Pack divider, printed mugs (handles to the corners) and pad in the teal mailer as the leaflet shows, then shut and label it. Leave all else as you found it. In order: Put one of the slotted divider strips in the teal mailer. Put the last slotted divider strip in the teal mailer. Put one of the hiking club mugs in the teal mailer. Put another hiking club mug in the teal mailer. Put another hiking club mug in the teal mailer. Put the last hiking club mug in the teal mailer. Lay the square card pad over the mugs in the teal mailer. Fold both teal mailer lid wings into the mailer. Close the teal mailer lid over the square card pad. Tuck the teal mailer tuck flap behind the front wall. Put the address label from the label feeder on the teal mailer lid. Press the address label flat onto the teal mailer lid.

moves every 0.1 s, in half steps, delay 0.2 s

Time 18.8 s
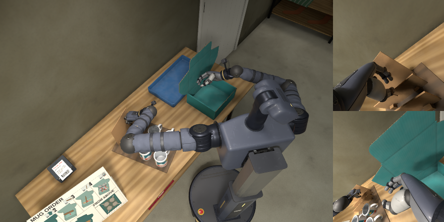C557 R535783480420537452465536586024t515527624i524566625m506566625r490540566l478540559e659777463 L425829441471594484590521461016t515469624i524438625m506437625r490460566l478461559e443753368

hold
hold
L500520500
L500538500500498500500
L500542500e500510521
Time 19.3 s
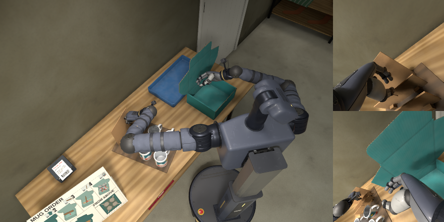C557 R535783481419536454467538586024t515527624i524566625m506566625r490540566l478540559e658778463 L425829441471594484590521461016t515469624i524438625m506437625r490460566l478461559e443753368

L503536501e500506521
L501530502
L502528499
R500498500 L499518498
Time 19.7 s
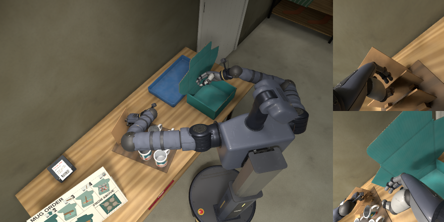C557 R535783481419536454467538586024t515527624i524566625m506566625r490540566l478540559e658778463 L425837441471594484590521462016t515469624i524438625m506437625r490460566l478461559e443755372

hold
hold
L502500499
Lt500496500i500503500m500504500
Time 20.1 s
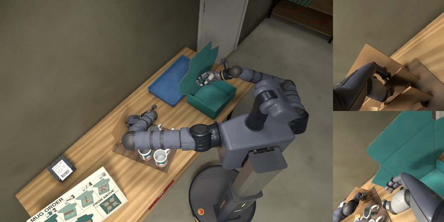C557 R535783481419536454467538586024t515527624i524566625m506566625r490540566l478540559e658778464 L425841441471594484590521462016t515469624i524438625m506437625r490460566l478461559e443756373

Lt500495500i500504500
Lm500505500
Lt500496500i500504500m500505500
Lt500496500i500504500m500505500
Lt500496500i500504500m500505500
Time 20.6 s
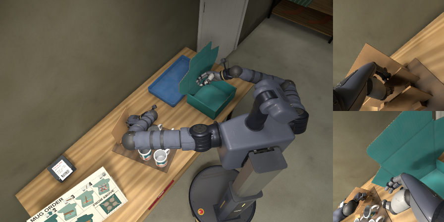C557 R535783481419536454467538586024t515527624i524566625m506566625r490540566l478540559e658778464 L425841441471594484590521462009t515464624i524441625m506441625r490460566l478461559e443756373

Lt500496500i500504500m500505500
Lt500501500i500504500m500500499
Lt500498499i499501500m500502499
Lt501491497i499502499m500504498r500500499l501500499
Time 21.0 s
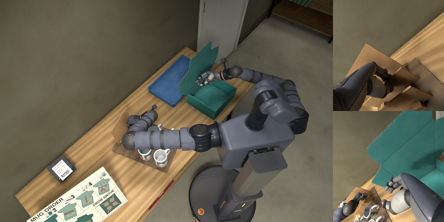C557 R535783481419536453467538586024t515527624i524566625m506566625r490540566l478540559e658778464 L425841441471594484590521462001t515462625i524446625m506446626r490460566l478461559e443756373

Lt502484495i498504498m500507497r500500497l501500497
Lt502481493i498506497m499509496
L500496500t502483494i498507497r500500497
L500484500m499510495r500500497l501500498
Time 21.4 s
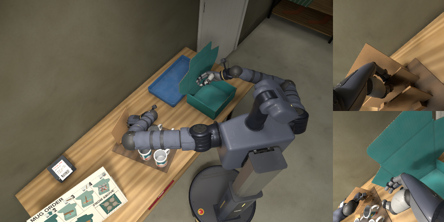C557 R535783481419536453467538586024t515527624i524566625m506566625r490540566l478540559e658778464 L425841441471594484590521462000t515460624i524447625m507446626r490460565l479461558e443756373

L500468500l501499498
L500450500r500500497l500499498
L500436500r500499497l500500498
L502426499503502497500
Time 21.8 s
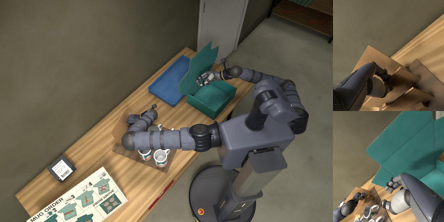C557 R535783481419536453467538586024t515527624i524566625m506566625r490540566l478540559e658778464 L425838441471594484590521462000t515460624i523447625m507446626r490460561l479460555e443755372

L507422502508506491500r500499497l500499498
L520416508514512485500
L536410514518516479500
L551412521521518474500r500499499l500499499
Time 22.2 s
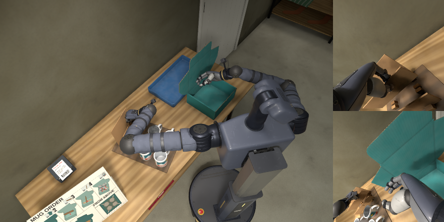C557 R535783481419536453467538586024t515527624i524566625m506566625r490540566l478540559e658778464 L425823441474596487590520461000t515460624i523447625m507447625r490459558l479460553e443750364

L562418528520518472500
L570426534518518471500
L575432537518518471500
L578438538517516469500
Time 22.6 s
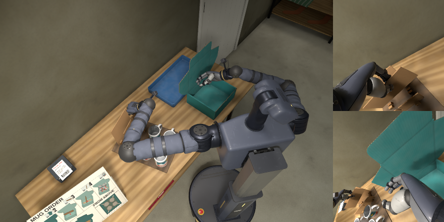C557 R535783481419536453467538586024t515527624i524566625m506566625r490540566l478540559e658778464 L434806445488599502587512453000t515460624i523447625m507447625r490458557l478458551e444745354

L577442536517514469500
L577448536515514468500
L575454537514514466500
L568460535512514467500
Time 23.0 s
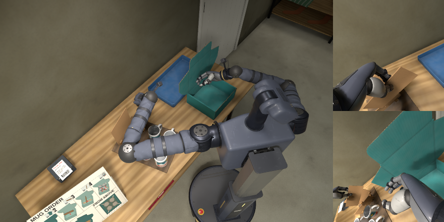C557 R535783481419536453467538586024t515527624i524566625m506566625r490540566l478540559e658778464 L453791455513598516582499442000t515460624i523447625m507447625r490458556l478458551e445745354

L566462533512512467500
L561466531512510465500
L557468528511510463500t501483494i499506498r499499499
L554470524509510463500
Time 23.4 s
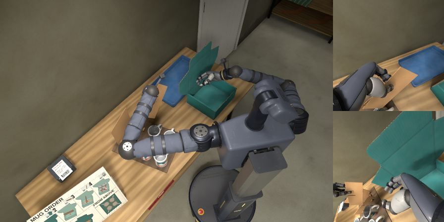C557 R535783481419536453467538586024t515527624i524566625m506566625r490540566l478540559e658778464 L470781462538590523573485434000t515460624i523447625m507447625r490458556l478458551e444745358

L554472523510508465500
L554472524512508465500
L556472524512510465500
L559470525512510465500
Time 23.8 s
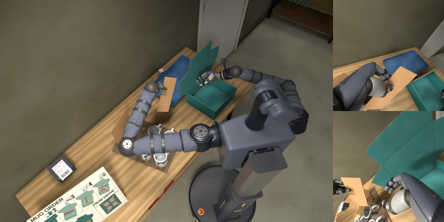C557 R535783481419536454467538586024t515527624i524566625m506566625r490540566l478540559e658778464 L483774468562574525563472427000t515460624i523446625m507447625r490457556l478458551e443745361

L560470529512510465500
L562470535512512465500
Re500500500 L562470535512512467500e500500538
L548476531510510474500
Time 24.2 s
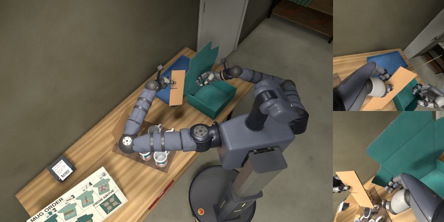C557 R535783481419536454467538586024t515527624i524566625m506566625r490540566l478540559e658778464 L496767473581553525549464421000t515460624i523446625m507447625r490457556l478458551e443746366

L529480524508508480500t500484493i499507497
L514492512505506490500
hold
hold
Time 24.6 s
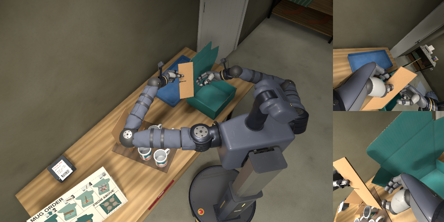C557 R535783481419536454467538586024t515527624i524566625m506566625r490540566l478540559e658778464 L506761479591536522536461415000t515460624i523446625m507447625r490457556l478458551e443747373

hold
R504496492495504497500
R503492484492508494500
R494490481492510494500
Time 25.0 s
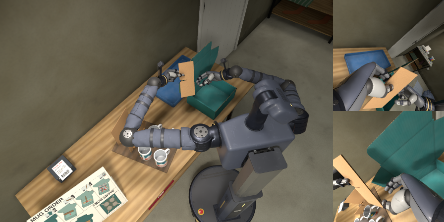C557 R535783481419536453467538586024t515527624i524566625m506566625r490540566l478540559e658778464 L507760480592533521533462414000t515460624i524447625m507447625r490457556l478458551e443747374

R482490483494508496500
R472494486
R467496488
R463498491e465494509
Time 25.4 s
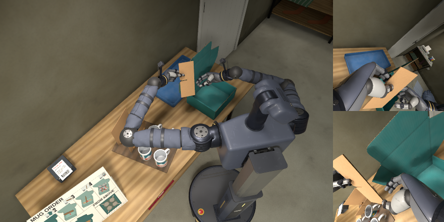C557 R533781478417536457474544586024t515527624i524566625m506566625r490540566l478540559e656777464 L508760480592533521533462414000t515460624i524447625m507447625r490457556l478458551e443747374

R465498490
R470498491
R479498492
R489498497
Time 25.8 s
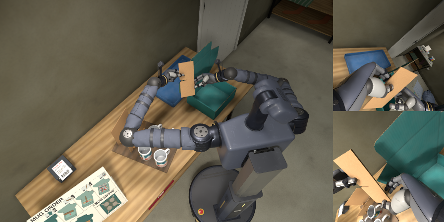C557 R526781475418536457474545586024t515527624i524566625m506566625r490540566l478540559e649776466 L507760480592533521533462414000t515460624i524447625m507447625r490457556l478458551e443747374

hold
hold
hold
Rt500505500i500497500m500495500
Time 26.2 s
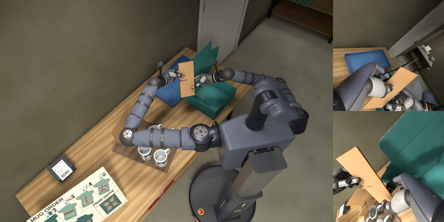C557 R523780475418536457474544586024t515527624i524566625m506566625r490540566l478540559e646777467 L507760480592533521533462414000t515460624i524447625m507447625r490457556l478458551e443747374

hold
Ri500496500m500495500
Rt500504500i500496500m500495500
Rt500503500i500496500m500495500
Rt500504500i500496500m500495500
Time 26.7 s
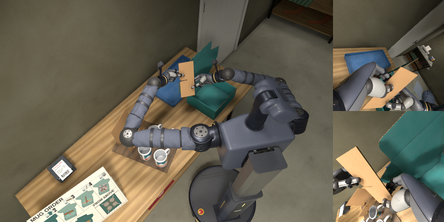C557 R523780475418536457474544586017t515531624i524564625m506562625r490540566l478540559e646777467 L507760480592533521533462414000t515460624i524447625m507447625r490457556l478458551e443747374

Rt500504500i500496500m500495499
Rt500504500i500496500m500495500
Rt500504500i500496500m500495500
Rt500504500i500496500
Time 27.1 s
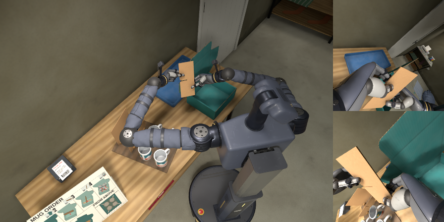C557 R523780475418536457474544586006t515536624i524558625m506556625r490540566l478540559e646777467 L507760480592533521533462414000t515460624i524447625m507447625r490457556l478458551e443747374

Rt500499500i500496500m500500499
Ri500496500m500501499
Rt501507498i499498499m500495498r500500499
Rt501515495i498497498m500492497r500500497l501500498
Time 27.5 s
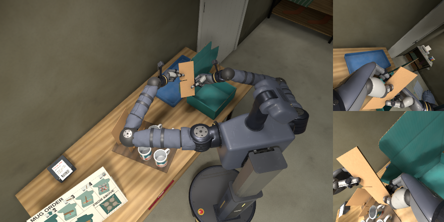C557 R523780475418536457474544586001t515537625i524554625m506553626r490540566l478540559e646777467 L507760480592533521533462414000t515460624i524446625m507447625r490457556l478458551e443747374

Rt502520493i498495497m499491496
Rr500500497l501500497
Rt502517494m499491496r500500497
Rr500500497l500500498
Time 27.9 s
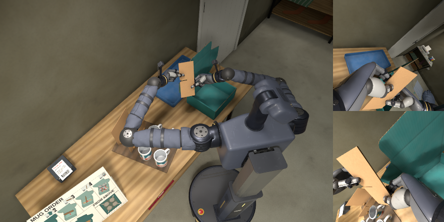C557 R523780475418536457474544586000t515539624i523553625m506552625r490540564l479540558e646777467 L507760480592533521533462414000t515460624i524446625m507447625r490457556l478458551e443747374

Rm500491495r500500497l500500498
hold
Rm499490495r500501497l500501498
Lt500492497i499503499m499504498
Rr500501497l500501498 L499500498t500501500i500501500m500501500
L497500499t500501500i500498500m500498500
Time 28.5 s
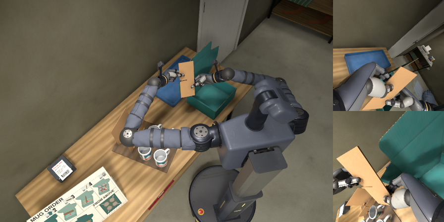C557 R523780475418536457474544586000t515539624i523553625m507552625r490541559l478540554e646777467 L507760480592533521533462414000t515460624i524446625m507447625r490457556l478458551e443747374

L497500499t500502500i500497500m500497500
Rt501516494r500501499l500501499 L491500497t500503500i500496500m500496500
L481498494t500507500i500493500m500492500r500501502l500501501
L467496490501500502500t500506500i500494500r501503503l501502505
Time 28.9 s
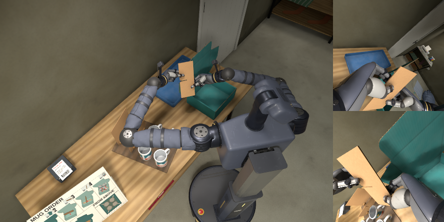C557 R523780475418536457474544586000t515539624i523553625m507552625r490541557l478541552e646777467 L507761480592533521533462414003t515462624i524444625m507445625r490457556l478458551e443747374

Rr499501499 L451496486500496506500r500502506l500501503
R500500500504498499500 L448500483501492515500i500498500r500501504l501501505
R503502501510494497500 L454508481502488525500i500500501l501501504
R503502503520490496500 L460518481502486533500i500501500m499500500r500499504
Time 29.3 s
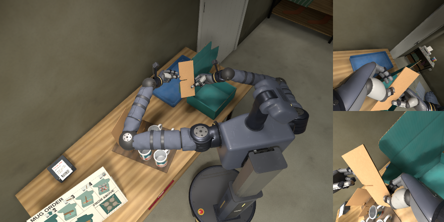C557 R523780475418536457474544586000t515539624i524553625m507551625r490542556l478542551e646777467 L498760478590536523536463414016t515468624i524437625m507438625r490460560l478460555e443747369

R504500505526484496500 L460526479501484535500i500501500l500501502
R504500505530480496500 L459534478500484534500r500500502l500500502
R503500503532480496500 L457542476499484534500r500500502l500500501
R502500499532480494500 L454548475497484535500
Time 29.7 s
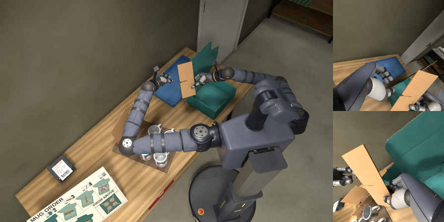C557 R524781476423546455467532589000t515539624i524553625m507551625r490543556l478542551e646774467 L489765474577555533553475419016t515469624i524438625m506437625r490459564l479461559e443746362

R503498501530478495500 L451550474496482533500r500500501
R503498501530478495500e504474507 L449554472496482533500
R504500501530478496500 L446558471496484533500
R505500503530478496500 L441560467494484533500
